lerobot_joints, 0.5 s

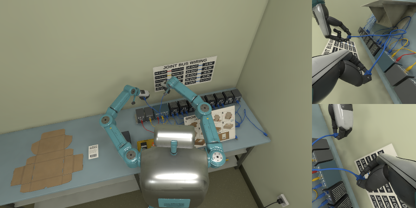R joints 108 -3 -84 45 77 -68 10, 641 38 349, 13 -18 -98, 80 60 -1, 3, tips 15 34 124, 18 59 125, 6 45 63. L joints 99 43 -82 77 100 -60 -45, 617 223 293, 32 10 -94, -33 94 -1, 3, tips 17 -34 124, 16 -59 126, 7 -45 62. Torso joints 353. Base. Camera -416 37 1492, 63 6 -78, 3 -100 -5
{"right_j1.pos": 107.8, "right_j2.pos": -3.3, "right_j3.pos": -84.2, "right_j4.pos": 44.9, "right_j5.pos": 76.9, "right_j6.pos": -68.4, "right_j7.pos": 9.6, "right_grip.pos": 3, "right_thumb_x.pos": 15.5, "right_thumb_y.pos": 33.5, "right_thumb_z.pos": 123.6, "right_index_x.pos": 17.8, "right_index_y.pos": 58.7, "right_index_z.pos": 124.7, "right_middle_x.pos": 6.2, "right_middle_y.pos": 44.5, "right_middle_z.pos": 62.9, "left_j1.pos": 98.5, "left_j2.pos": 43.5, "left_j3.pos": -81.8, "left_j4.pos": 76.6, "left_j5.pos": 100.3, "left_j6.pos": -60.4, "left_j7.pos": -45.5, "left_grip.pos": 3, "left_thumb_x.pos": 16.5, "left_thumb_y.pos": -34.3, "left_thumb_z.pos": 124.3, "left_index_x.pos": 16.0, "left_index_y.pos": -59.4, "left_index_z.pos": 125.6, "left_middle_x.pos": 6.8, "left_middle_y.pos": -45.1, "left_middle_z.pos": 62.2, "t1.pos": 352.9, "forward.pos": 0.0, "left.pos": 0.0, "turn_left.pos": 0.0}

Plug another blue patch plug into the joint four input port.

{"right_j1.pos": 107.8, "right_j2.pos": -3.0, "right_j3.pos": -84.2, "right_j4.pos": 45.2, "right_j5.pos": 76.9, "right_j6.pos": -68.3, "right_j7.pos": 9.6, "right_grip.pos": 0, "right_thumb_x.pos": 18.5, "right_thumb_y.pos": 48.5, "right_thumb_z.pos": 118.6, "right_index_x.pos": 19.2, "right_index_y.pos": 42.5, "right_index_z.pos": 118.0, "right_middle_x.pos": 6.2, "right_middle_y.pos": 44.1, "right_middle_z.pos": 63.7, "left_j1.pos": 98.6, "left_j2.pos": 43.3, "left_j3.pos": -81.9, "left_j4.pos": 76.6, "left_j5.pos": 100.2, "left_j6.pos": -60.4, "left_j7.pos": -45.3, "left_grip.pos": 0, "left_thumb_x.pos": 18.1, "left_thumb_y.pos": -52.6, "left_thumb_z.pos": 118.1, "left_index_x.pos": 19.0, "left_index_y.pos": -40.7, "left_index_z.pos": 118.5, "left_middle_x.pos": 6.8, "left_middle_y.pos": -45.2, "left_middle_z.pos": 62.2, "t1.pos": 352.9, "forward.pos": 30.2, "left.pos": -114.5, "turn_left.pos": -1.4}
